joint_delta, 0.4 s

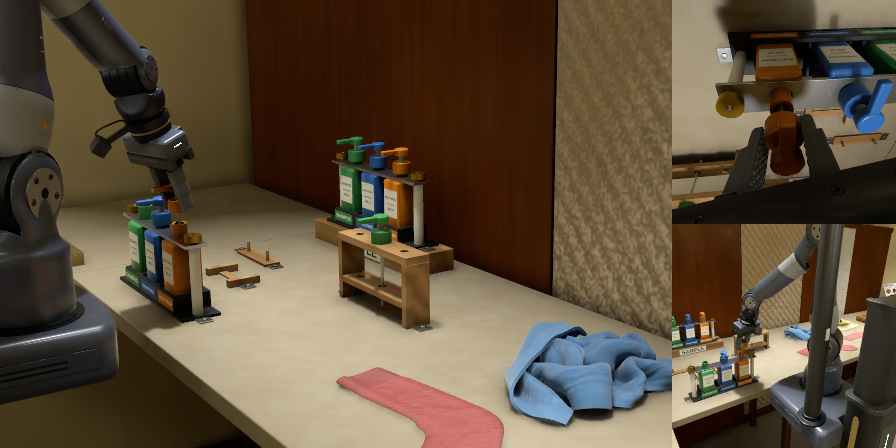R joints -35 12 118 -12 32 28, 360 184 181, 31 9 -95, -28 96 0, 31. Torso joints 494. Base. Camera -243 -1394 549, 48 85 -24, 87 -50 -3

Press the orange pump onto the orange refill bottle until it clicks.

R500511503495486506469 B500500500
